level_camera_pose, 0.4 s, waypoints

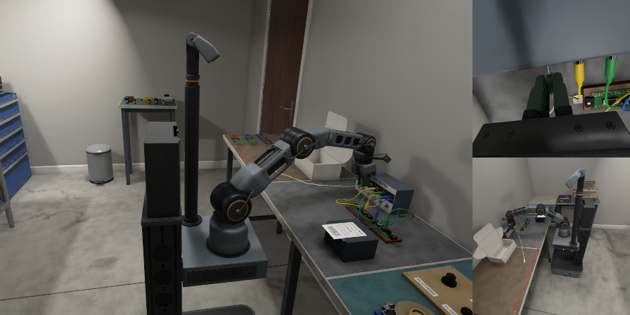R 580 518 1177, 23 97 6, 25 0 -97, 10. Base. Camera 598, 2 35 94, 100 -6 0
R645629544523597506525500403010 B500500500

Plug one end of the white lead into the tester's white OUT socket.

R646630545523597506525500403000
